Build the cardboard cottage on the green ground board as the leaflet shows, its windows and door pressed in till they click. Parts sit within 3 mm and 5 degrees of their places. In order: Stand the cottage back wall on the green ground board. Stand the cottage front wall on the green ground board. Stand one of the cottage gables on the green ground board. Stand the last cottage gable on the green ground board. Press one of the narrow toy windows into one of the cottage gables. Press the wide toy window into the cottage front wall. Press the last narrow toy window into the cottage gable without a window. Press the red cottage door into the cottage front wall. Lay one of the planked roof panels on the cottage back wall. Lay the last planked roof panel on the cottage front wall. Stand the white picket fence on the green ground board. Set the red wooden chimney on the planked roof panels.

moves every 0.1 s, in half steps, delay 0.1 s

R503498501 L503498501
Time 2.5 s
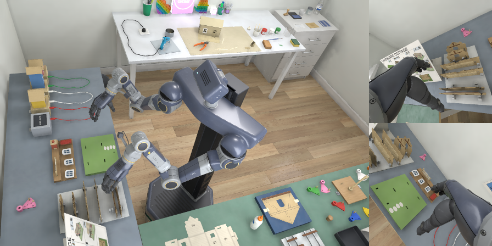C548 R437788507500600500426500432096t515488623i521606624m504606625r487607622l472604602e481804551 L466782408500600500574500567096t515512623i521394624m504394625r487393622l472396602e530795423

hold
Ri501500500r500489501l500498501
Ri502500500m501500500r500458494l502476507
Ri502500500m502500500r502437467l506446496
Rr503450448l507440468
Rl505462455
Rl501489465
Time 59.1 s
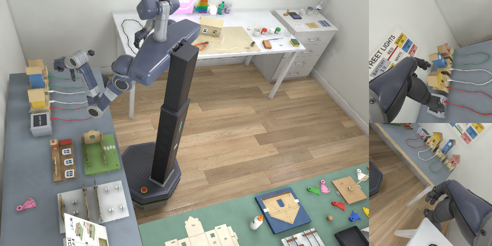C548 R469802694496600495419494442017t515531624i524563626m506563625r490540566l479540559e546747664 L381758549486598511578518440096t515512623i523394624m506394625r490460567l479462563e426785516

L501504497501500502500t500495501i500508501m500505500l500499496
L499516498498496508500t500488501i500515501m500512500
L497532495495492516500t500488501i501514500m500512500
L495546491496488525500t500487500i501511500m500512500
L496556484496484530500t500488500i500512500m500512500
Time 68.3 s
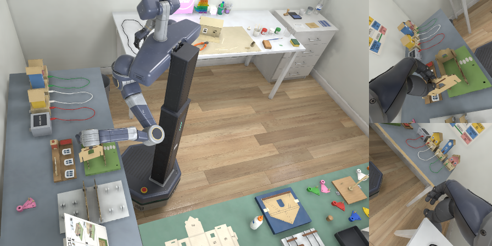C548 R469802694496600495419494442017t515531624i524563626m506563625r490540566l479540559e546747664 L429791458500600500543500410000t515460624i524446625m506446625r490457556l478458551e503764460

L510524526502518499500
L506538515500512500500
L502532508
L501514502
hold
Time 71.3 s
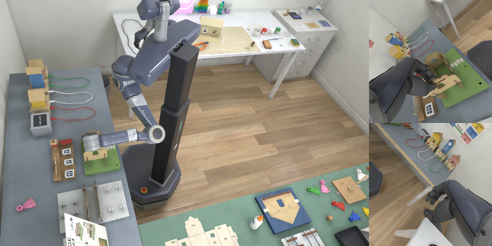C548 R469802694496600495419494442017t515531624i524563626m506563625r490540566l479540559e546747664 L432805463498600503530503405000t515460624i524446625m506446625r490457556l478458551e504769466

L501512497
L502510499
L502510499
L501512497
L501512497
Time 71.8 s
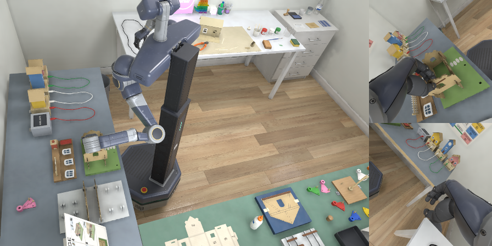C548 R469802694496600495419494442017t515531624i524563626m506563625r490540566l479540559e546747664 L432808463498600503530503405000t515460624i524446625m506446625r490457556l478458551e504770467

L500510500
L500510500
L499512498
L501512497
L502512499t501490496i499504499m500504498
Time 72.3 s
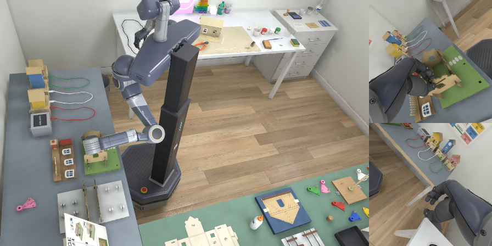C548 R469802694496600495419494442017t515531624i524563626m506563625r490540566l479540559e546747664 L432811463498600503530503405000t515460624i524446625m506446625r490457556l478458551e504771468

L502510499
hold
hold
L499502498
L499510498
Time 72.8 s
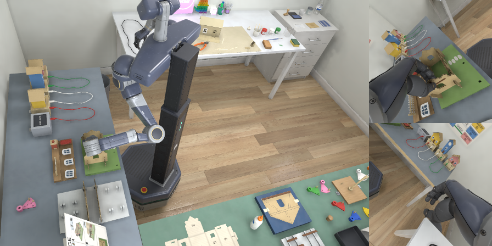C548 R469802694496600495419494442017t515531624i524563626m506563625r490540566l479540559e546747664 L432813463498600503530503405000t515460624i523445626m506446625r490457556l478458551e504771468

L499520498502500499500
L499528498
L499530498502500499500
L499526498
L499522498
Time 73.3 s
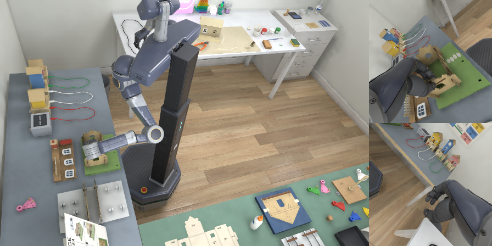C548 R469802694496600495419494442017t515531624i524563626m506563625r490540566l479540559e546747664 L431819463499600504530504405000t515460624i523445626m506446625r490457556l478458551e503773469

hold
L501504497
hold
hold
L499500498
hold
hold
L501502497
L499500498
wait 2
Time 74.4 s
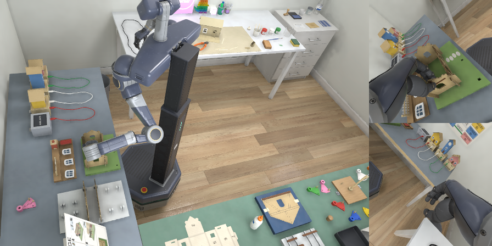C548 R469802694496600495419494442017t515531624i524563626m506563625r490540566l479540559e546747664 L431820463499600504530504405000t515460624i523445626m506446625r490457556l478458551e502773469

hold
Lt501491497
Lt500496499i500502499m500502499
Lt500501500i500499500m500499500
Lt500502500i500498500m500498500
Lt500503500i500497500m500497500
Lt500504500i500496500m500496500
L502500499t500505500i500494500m500495500r500501502l500501502
Lt500505500m500496500r500501503l500501503
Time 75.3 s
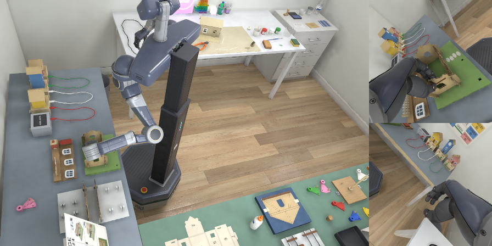C548 R469802694496600495419494442017t515531624i524563626m506563625r490540566l479540559e546747664 L431821463499600504530504405008t515464624i524441626m506441625r490457556l478458551e502773469

Lr500502507l501502506
Ll501501504
Lr500501503
Lr500500502l500500502
Lr500500502
Ll500500502
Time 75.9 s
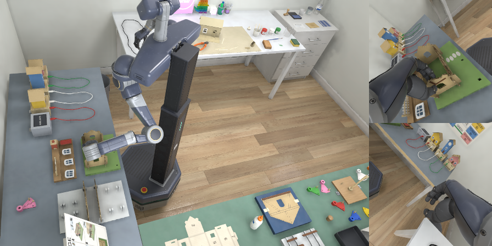C548 R469802694496600495419494442017t515531624i524563626m506563625r490540566l479540559e546747664 L431820463499600504530504405015t515468624i524437626m506438625r490460564l478460558e503773469

Lr500500502
hold
L501490497l500501501
L501472497t500502500m500498500
L500454500499498498500t500510500i500491499m500490500
L500440500499494498500t500517500i500483499m500483500l501500500
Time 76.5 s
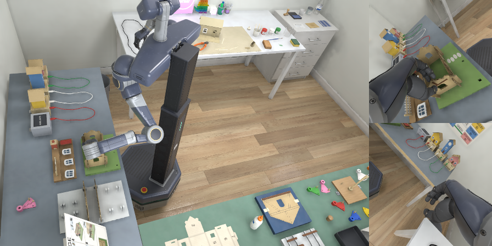C548 R469802694496600495419494442017t515531624i524563626m506563625r490540566l479540559e546747664 L431815463500600504531503405021t515471624i524435625m506435625r490460566l478461559e503772468

L497448502499488498500i500485500
L497472502497482499500t500509500
L495490503496476500500
L493498504495472498500
L491502505494470497500
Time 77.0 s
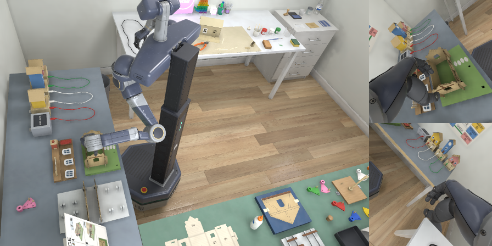C548 R469802694496600495419494442017t515531624i524563626m506563625r490540566l479540559e546747664 L430807464500600500548500412050t515486624i524421625m506421625r490460566l479461559e505772471

L490504506494466497500
L490504506495464498500
L490502506493464499500
L490502506492462498500
L490504506492462498500
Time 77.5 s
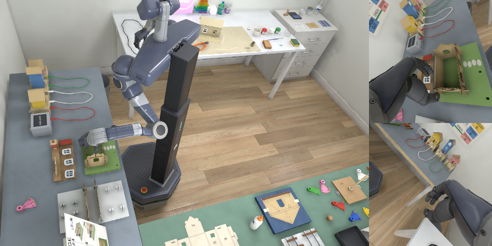C548 R469802694496600495419494442017t515531624i524563626m506563625r490540566l479540559e546747664 L427808466504600494574493433050t515486624i524421625m506421625r490460566l479461559e508776480

L489504504492464498500
L489504504492464498500
L489504504492464498500
L489504504492464498500
L489504504492464498500
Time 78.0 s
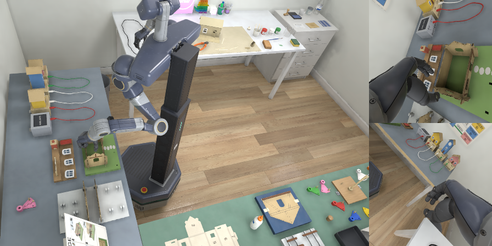C548 R469802694496600495419494442017t515531624i524563626m506563625r490540566l479540559e546747664 L424809467509599488592487463050t515486624i524421625m506421625r490460566l479461559e508780490

L486504503492464498500
L488504502492464498500
L488506502492462498500
L487506501491462496500
L485506502491464496500
